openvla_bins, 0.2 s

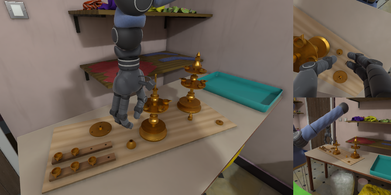R -51 69 500, -1 87 49, -60 39 -70, 29, tips 0 -27 177, 15 25 178, -15 25 178. Camera 478, 2 -87 -49

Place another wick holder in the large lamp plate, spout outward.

99 150 127 127 161 146 49 128 128 128 128 128 128 128 128 128
